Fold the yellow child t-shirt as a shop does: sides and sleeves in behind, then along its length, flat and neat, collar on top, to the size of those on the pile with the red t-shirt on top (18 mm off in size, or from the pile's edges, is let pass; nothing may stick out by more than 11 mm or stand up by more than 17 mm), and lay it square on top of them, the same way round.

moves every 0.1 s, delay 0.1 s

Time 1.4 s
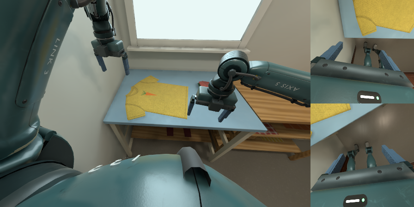C546 R550585316500600500596500471110e611536274 L455560364499600500596500471110e481482298 E516546

hold
Le495496499
Le487491498
Le483488498
Le485490498
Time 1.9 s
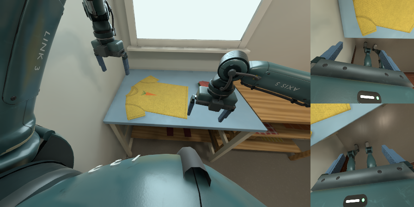C546 R550585316500600500596500471110e611535274 L455560364499600500596500471110e479480297 E516546

hold
hold
hold
B501500500
B507497501
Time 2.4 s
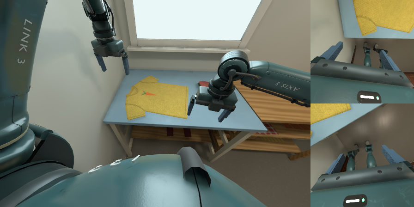C546 R550585316500600500596500471110e611535274 L454560364499600500596501471110e475478297 E516546

B516493502
B528488502
B538484503
B547481504
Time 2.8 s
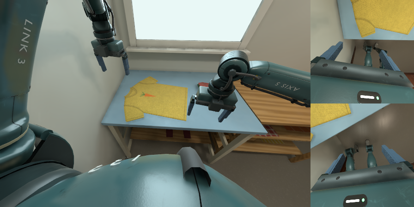C546 R550584316500600500596500471110e612536275 L455560364500600500596500471110e475478298 E516546

B554478505
B559476505
B562474506
B564473506
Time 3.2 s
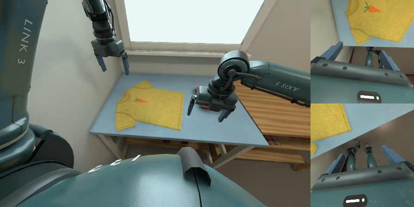C546 R550584316500600500596500471110e611535274 L455560364500600500596500471110e475478297 E516546

B565473506
B562475506
B557477505
B552479505
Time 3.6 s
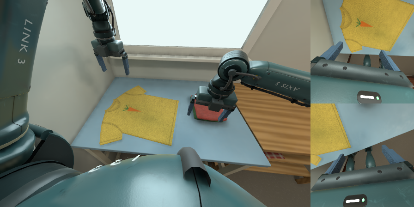C546 R550585316500600500596500471110e611535274 L454560364499600500596501471110e474478297 E516546

B544482504
B536485503
B525489502
B515494502
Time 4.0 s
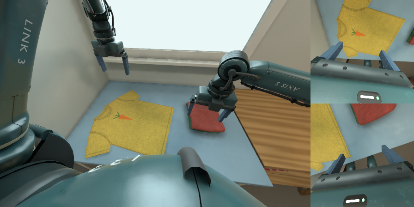C546 R550585316500600499596500471110e611535274 L454560364499600500596501471110e475478297 E516546

hold
hold
hold
hold
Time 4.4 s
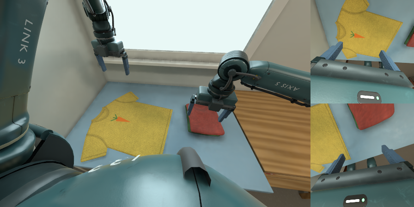C546 R550585316500600500596500471110e611535274 L455560364499600500596501471110e475478297 E516546

hold
hold
hold
hold
E489506
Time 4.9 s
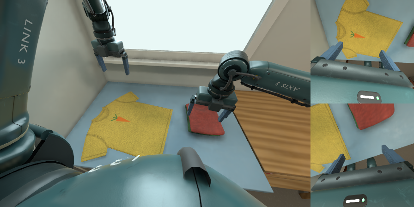C546 R550585316500600500596500471110e611535274 L455560364499600500596501471110e475478297 E516546

E470515
E455523
E457522
hold
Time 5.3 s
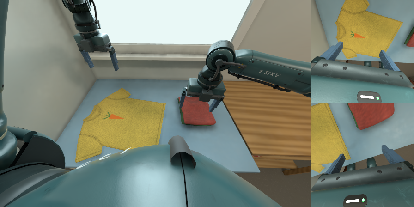C549 R540584322500600500598500482110e606534288 L440559359499600500598501482110e468477295 E509550

hold
hold
hold
hold
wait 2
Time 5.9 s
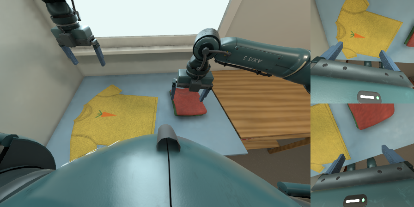C551 R533583325500600500599500489110e602534296 L431559355499600500599501489110e463477293 E505552

hold
L498500500
L496501500499500501500
L493502499499499502500
L490503499499499503500
L486503498499499503500e502506506
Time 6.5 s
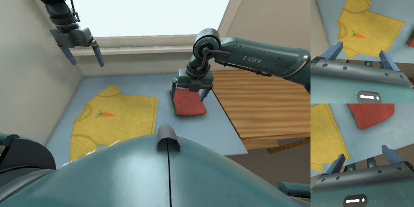C551 R533583325500600500599500489110e602534296 L429559355498600499599502490110e463477294 E505552

L484503498498499504500
L481504498497499505500
L478504498497499506500e502510510
L475503496497498506500e503512511
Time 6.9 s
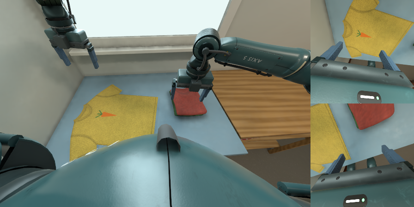C551 R533583325500600500599500489110e602534296 L422561354491600496599508491110e464480297 E505552

L474502495496498507500e503513511
L472502495495499508500e503514511
L470502494495499510500e503516512
L468500493495499510500e504517512
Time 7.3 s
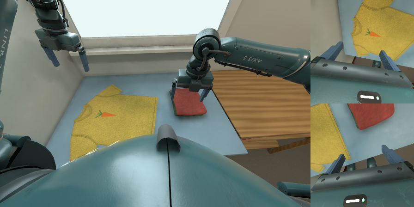C551 R533583325500600500599500489110e602534296 L410562353481598490598518493110e465485301 E505552

L467498492494499511500e504519513
L467495492493499512500e504521514
L467493492493500513500e505523513
L467491492492500514500e505525513
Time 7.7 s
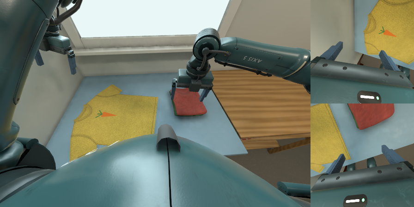C551 R533583325500600500599500489110e602534296 L397560350466592481594533492110e466493307 E505552

L469488492492501514500e505526513
L471485492491501515500e505528512
L473481494490502516500e505530511
L476478496489502517500e505531510
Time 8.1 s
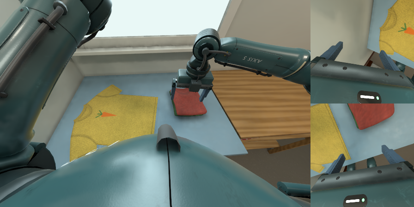C551 R533583325500600500599500489110e602534296 L384555347448580472585550486110e468503312 E505552

L480476498488503517500e506534509
L485474499488503517500e505534508
L491473503487504518500e506536506
L497471506486505519500e507538504
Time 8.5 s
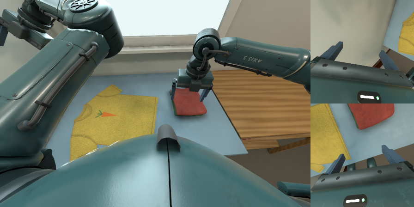C551 R533583325500600500599500489110e602534296 L377545346429560463570566473110e470516316 E505552

L503471511485506519500e508540501
L510471514484506520500e506540501
L516474517482507521500e505544498
L522480520479507522500e505547495
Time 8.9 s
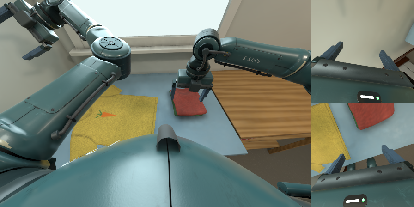C551 R533583325500600500599500489110e602534296 L379533351413529460547575452110e473532317 E505552

L525487522474506522500e501548493
L523498521468504523500e497551491
L518508521462502524500e491553489
L512518521457499525500e486554486
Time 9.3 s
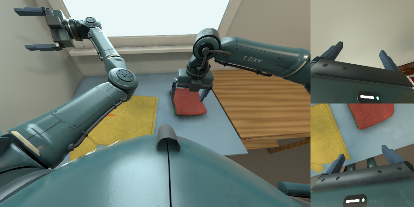C551 R533583325500600500599500489110e602534296 L389529360408484466519560422110e473552314 E505552

L506523523452496527500e479554483
L502523528445494530500e474554480
L501514536438490534500
L505500543436486537500
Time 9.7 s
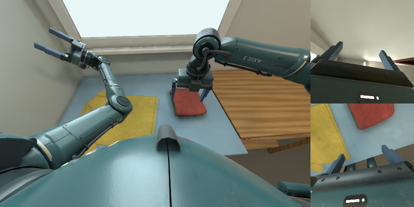C551 R533583325500600500599500489110e602534296 L391537368423437487510508401110e465574308 E505552

L511486544441481538500e466535478
L519477541449478537500e468526482
L525473535458476536500e471519485
L530474530463475536500e474514488
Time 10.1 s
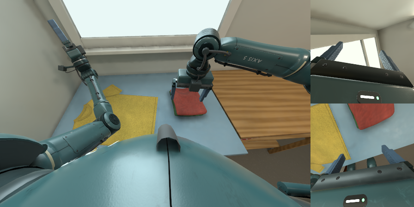C551 R534583325500600500599500489110e602534296 L397533388466417544554445436110e452589299 E505552

L534478525467473537500e475511489
L536484521470473537500e476509490
L537491519472473537500e477507491
L537498517474473536500e479504494
